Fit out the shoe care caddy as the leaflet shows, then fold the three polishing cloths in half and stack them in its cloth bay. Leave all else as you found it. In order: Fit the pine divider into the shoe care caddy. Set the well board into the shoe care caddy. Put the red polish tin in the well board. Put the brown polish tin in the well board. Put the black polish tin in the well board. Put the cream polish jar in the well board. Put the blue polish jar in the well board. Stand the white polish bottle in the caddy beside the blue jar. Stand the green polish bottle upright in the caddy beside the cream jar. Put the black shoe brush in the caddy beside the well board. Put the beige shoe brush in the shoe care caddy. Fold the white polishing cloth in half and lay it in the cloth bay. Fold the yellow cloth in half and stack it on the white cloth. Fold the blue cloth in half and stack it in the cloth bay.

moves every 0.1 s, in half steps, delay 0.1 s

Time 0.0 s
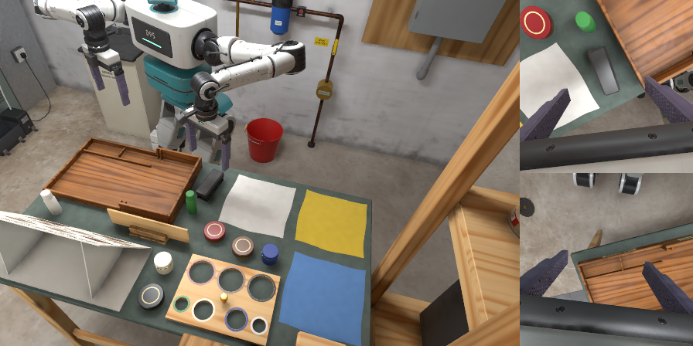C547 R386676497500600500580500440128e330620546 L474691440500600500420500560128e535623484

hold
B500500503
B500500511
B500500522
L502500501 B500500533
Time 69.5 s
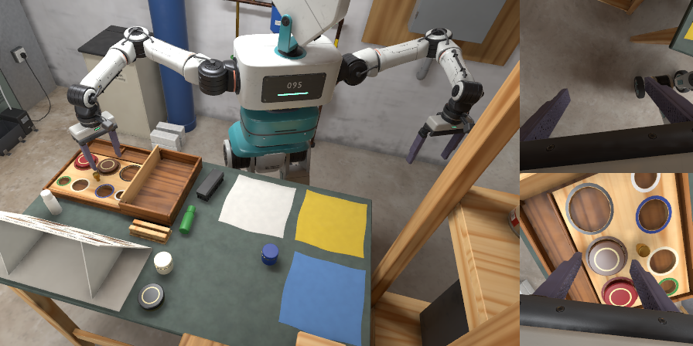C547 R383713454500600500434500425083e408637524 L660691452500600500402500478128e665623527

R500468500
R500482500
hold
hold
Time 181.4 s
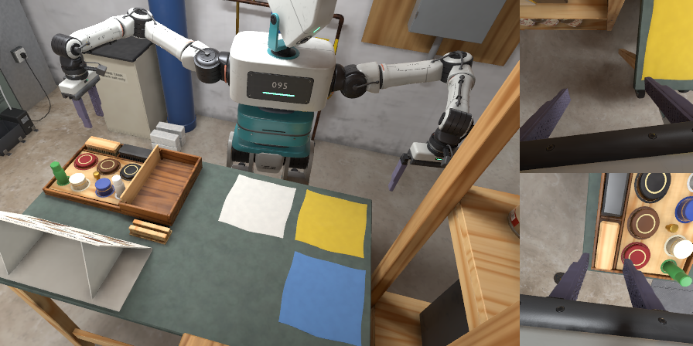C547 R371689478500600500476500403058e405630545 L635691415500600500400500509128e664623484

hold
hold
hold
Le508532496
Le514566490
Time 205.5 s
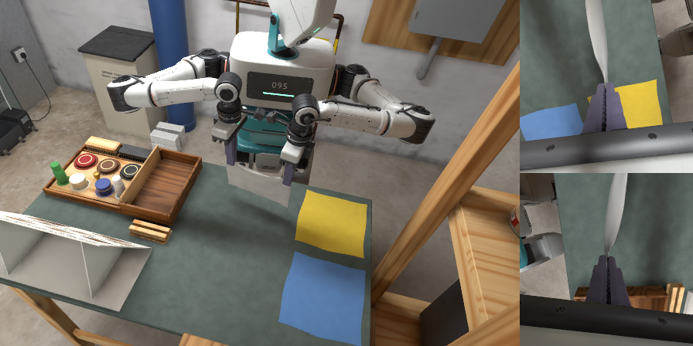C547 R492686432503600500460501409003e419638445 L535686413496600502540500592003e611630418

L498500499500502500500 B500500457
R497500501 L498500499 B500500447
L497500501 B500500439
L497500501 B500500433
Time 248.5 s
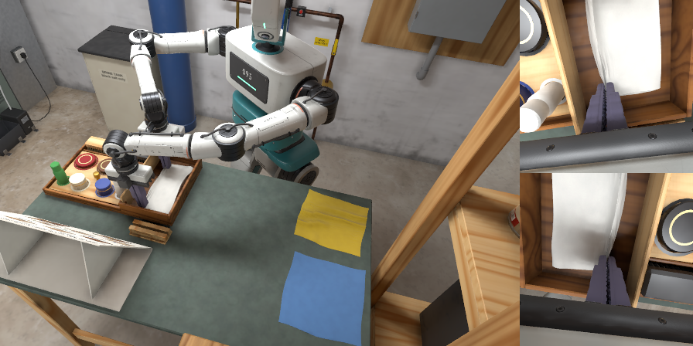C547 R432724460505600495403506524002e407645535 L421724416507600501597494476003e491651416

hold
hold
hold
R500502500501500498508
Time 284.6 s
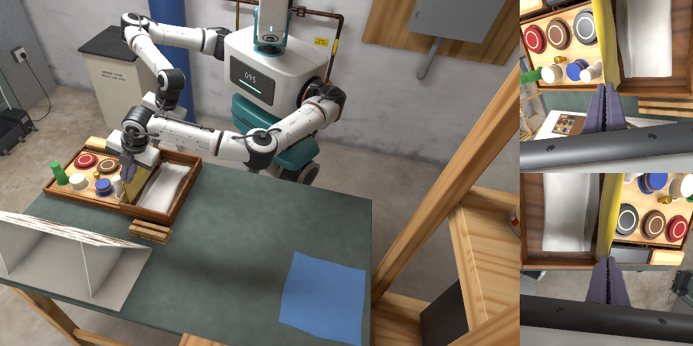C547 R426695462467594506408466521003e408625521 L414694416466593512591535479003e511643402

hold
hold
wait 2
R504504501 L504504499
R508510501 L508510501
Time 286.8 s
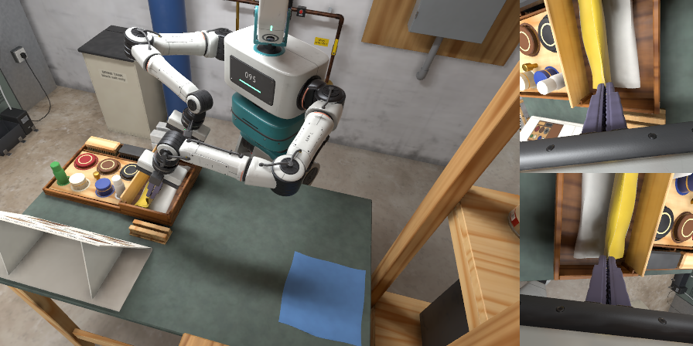C547 R442709459462592507410461520003e414630504 L431709414462592513589540479003e529653390

R516520497 L516520497
R517520495499500502500 L516520497
R517522495 L514520496502500501500
R516520497 L517522495
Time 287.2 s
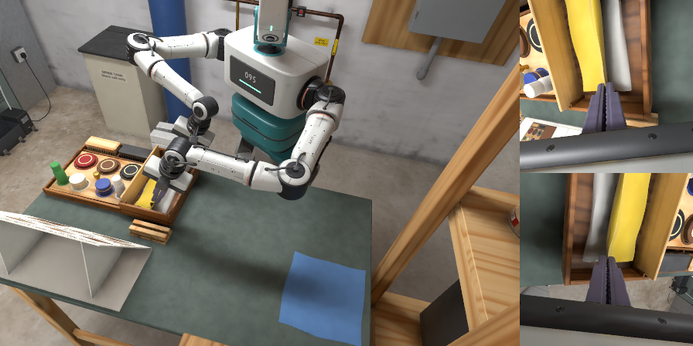C547 R446714458461592507411460520003e416633500 L434713413461591513589541479003e533655388

R513518498 L514520496
R513516498 L511516498499500502500
R510512497 L510512497
R507508498 L507508498
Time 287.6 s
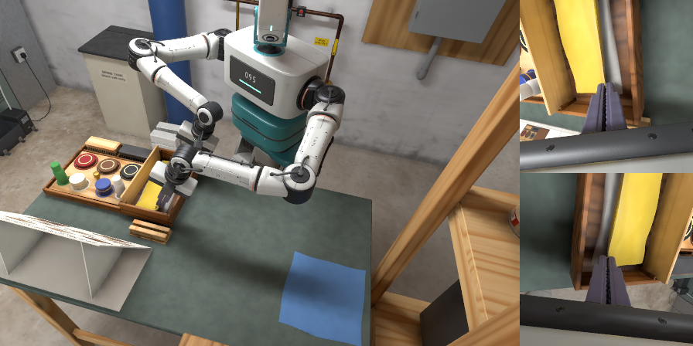C547 R449718458461592507411460520003e418635497 L437718412460591513589542479003e537658387

L503504499
hold
L500500500
R500500500501500503500
hold
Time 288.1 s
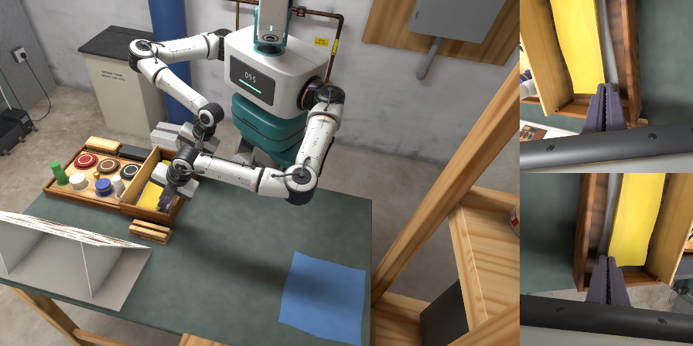C547 R450719458461592507411460521003e418636496 L438718412460591513589542479003e538658387

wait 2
R500500500500500500511 L500500500500500500511
L498500499
R497500501
hold
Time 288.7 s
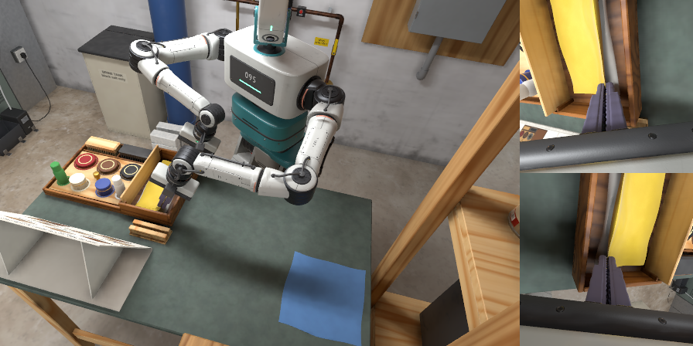C547 R450719458460591508411459520003e419636496 L438718412460591513589541479003e538658387

hold
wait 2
L499500502
L497500501
R498500499
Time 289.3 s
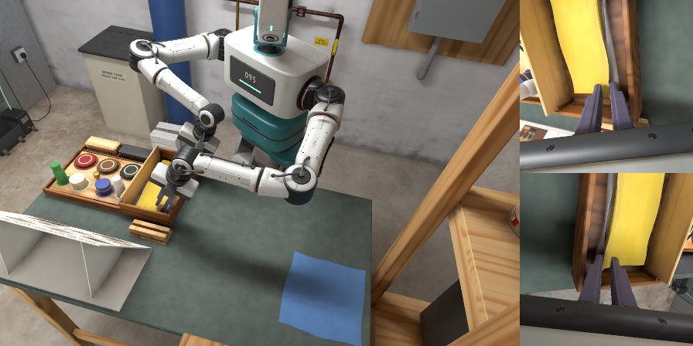C547 R449719458460591508411459520014e419636496 L437718412460591513589542479014e537658387

hold
R502494501 L502492501
R506484500 L506482500
R511472498 L511472498
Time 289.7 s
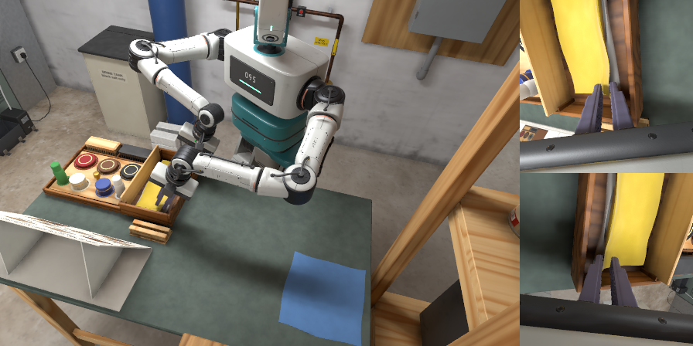C547 R449718458460591508411459520014e419636496 L437718412460591513589542479014e537658387

R515462495 L517464495
R515460495499500496500 L519460494499500497500
R516460497499498491500 L522460497498498493500
R515460499498496489500 L524462498498494489500
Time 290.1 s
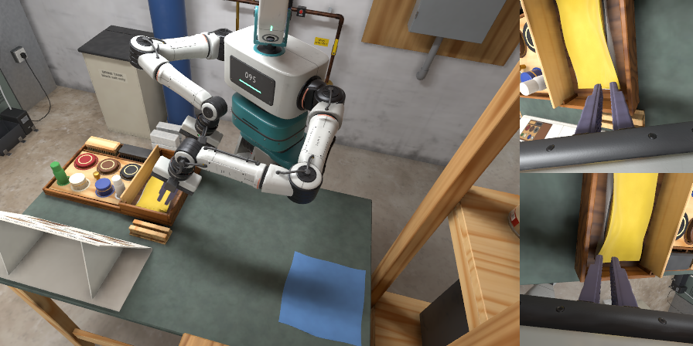C547 R452711457461592507410461520014e420632496 L441710411461591513589541479014e540655385

R515460499498494489500 L525462496498494487500e496466499
R516464497498492487500 L527464497498494487500e494464500
R518468498496492486500 L531468496496492486500
R513476498496490486500 L530476498497490484500
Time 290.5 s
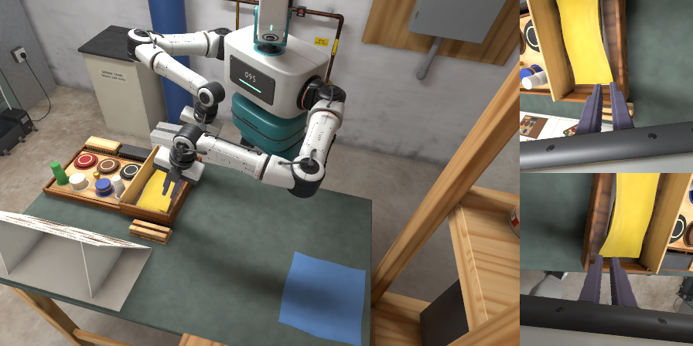C547 R456702457470595504406469517014e417628500 L446702411469594510593533483014e539648385

R506484500498488487500 L529484497499486485500
R504490501499486485500 L529490497499486485500
R504492499499486485500 L529492497498486487500
R504494499500486487500 L528494499500484487500
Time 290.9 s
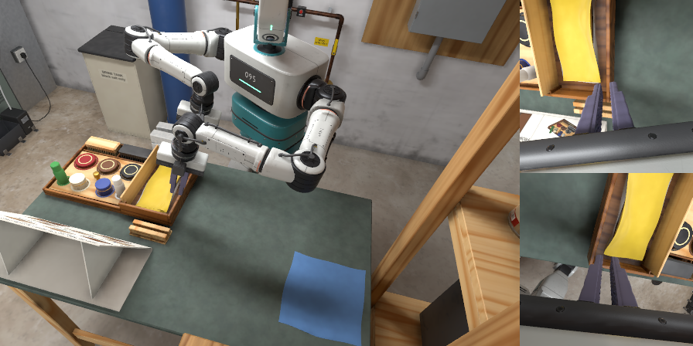C547 R458698457480598500402480508014e414628505 L453698410479598506597522491014e539643385

R504494499500484487500 L530494500501484485500
R504494499501484485500 L530494498501486485500
R504494499501486485500 L530494500501486485500
R504494499500486487500 L527496501500486487500
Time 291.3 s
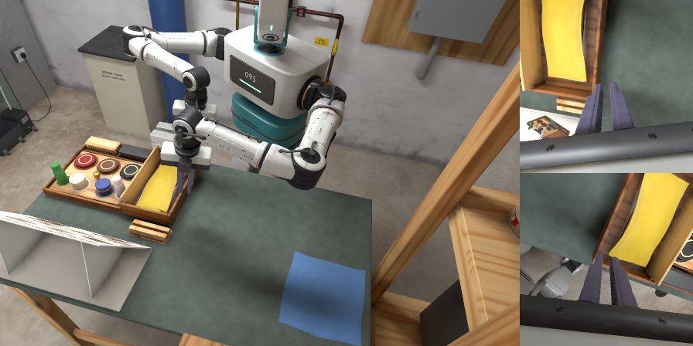C547 R459696456491600498400491497014e411631510 L459696410488599504599512503014e538641385

R503494499500488489500 L523496500500488487500
R503496499501492492500 L519496500501490490500
R503498499500494494500 L513496500500494494500
R503498499501496496500 L508498501501496496500
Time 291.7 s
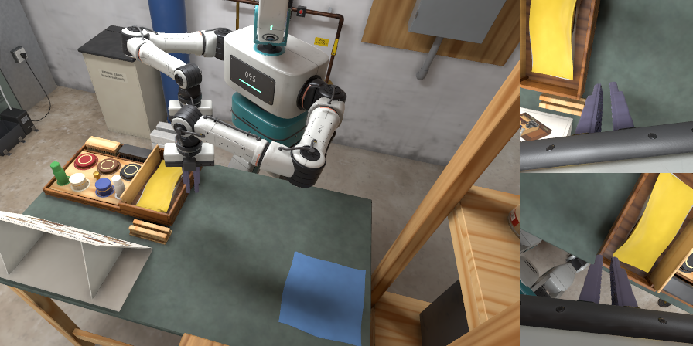C547 R460695456499600498401499488014e409633513 L465695410497600504599503513014e538640386

R500500500501498498500
L500500500500500500500
R500500500
hold
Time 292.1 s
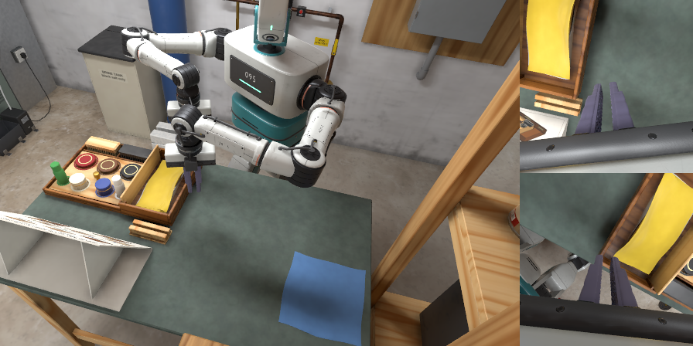C547 R460695456501600498401501486014e409633513 L466695410498600504599501514014e538639386

B500500504
B500500513
B500500525
B500500537
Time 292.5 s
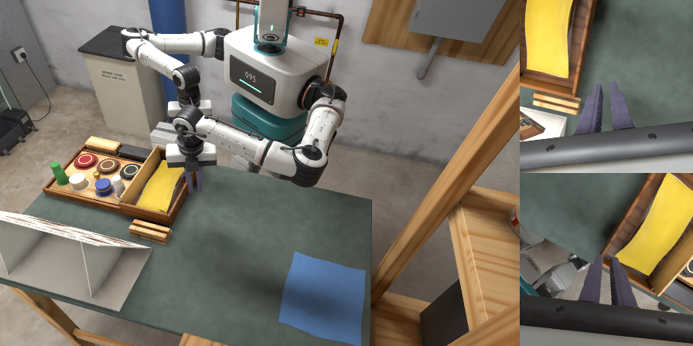C547 R461695455501600498401501484014e409633511 L467695409498600504599501516014e540639386

R501500498 L503500499 B500500547
B500500556
B500500564
R503500499 B500500569
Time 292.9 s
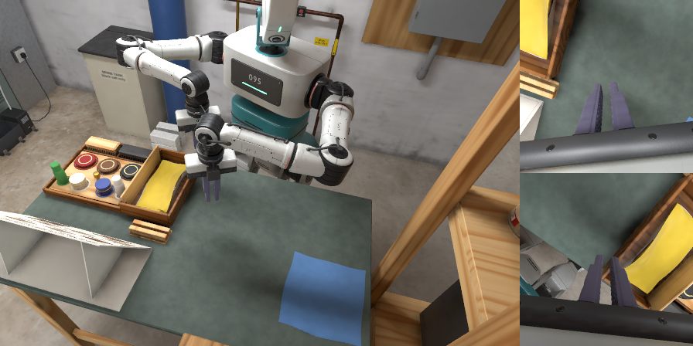C547 R469695446502600498404501470014e410633494 L482695401498600503595501530014e557639388

B500500573
B500500575
L503500499 B500500576
B500500574
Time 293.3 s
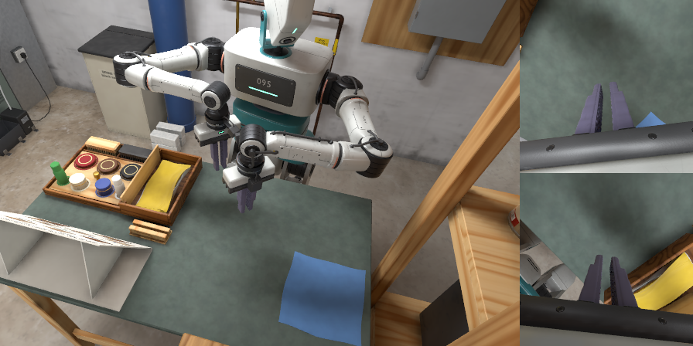C547 R485695433502600499413501450014e417633467 L508695393497600503586501550014e584639397

L500500500 B500500570
B500500565
B500500558
B500500549
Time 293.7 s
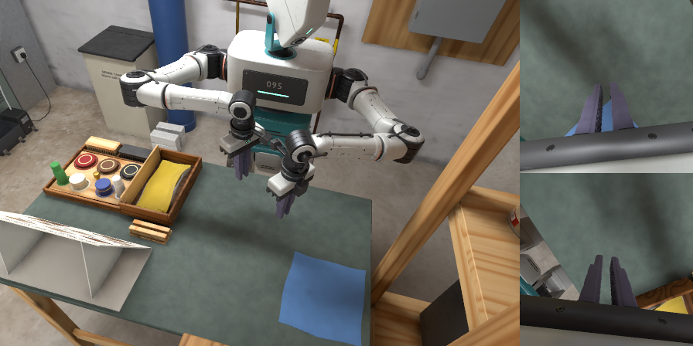C547 R503695425502600499426501432014e429633443 L534695391496600502573501568014e607640412

B500500539
R497500501 L497500501 B500500528
B500500516
L496500499
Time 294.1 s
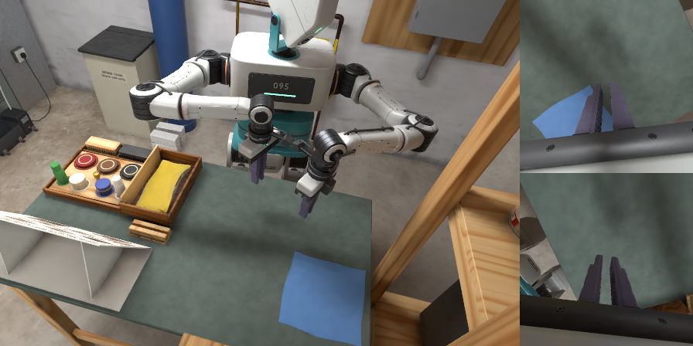C547 R514695423502600500436501423014e438633431 L549695392496600502564501577014e619640422

R498500499
hold
hold
hold
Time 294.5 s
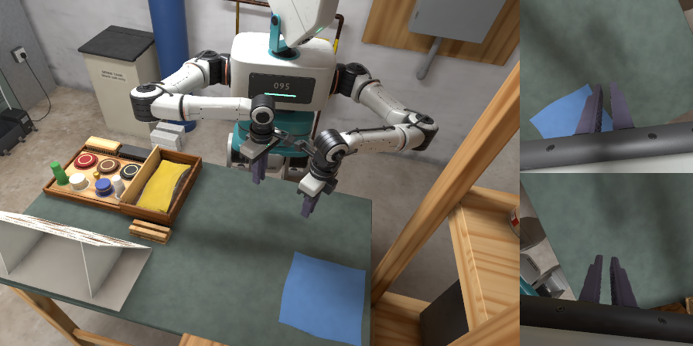C547 R514695422502600500436501423014e438633430 L550695392496600502564501577014e619640423

R485502499500496500521 L498508489500494500521
R469504498500494500500 L496516475500486500500
R454508498502490501500 L494524464501478498500
R444510497501488503500 L495528456499472497500
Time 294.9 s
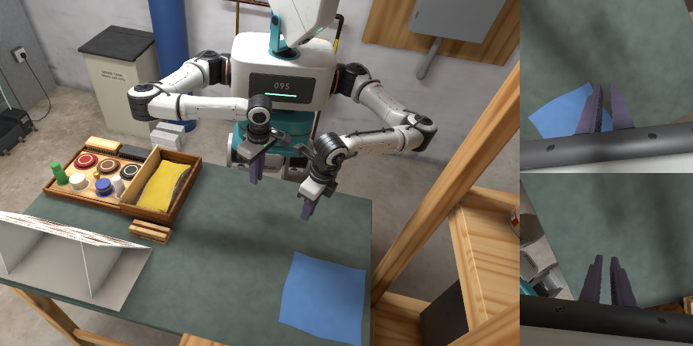C547 R511695422502600500438501421015e435634432 L549697390496600502560501580014e618640422

R439510498501486503500 L493530453499472497500
R439510498502486501500 L491530452499472497500
R439508498502486501500 L493530455499470497500
R437508497501486503500 L494532457498472499500
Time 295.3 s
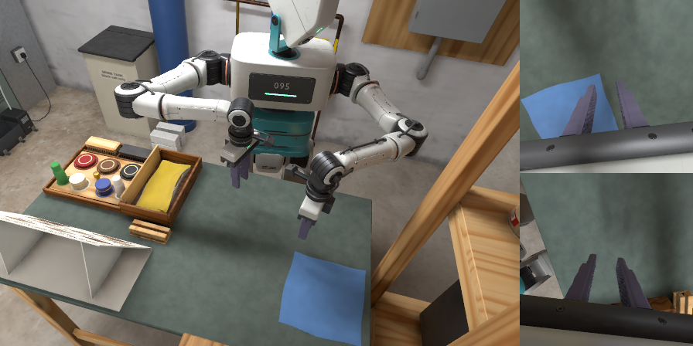C547 R498698422501600501446502416035e424637438 L548703380498600501541500591035e612643420

R439510498499486502500 L494538464498480499500
R441510498501488503500 L494544470498488499500
R446508496501490503500 L497548480498494499500
R453506496502490501500 L498546487
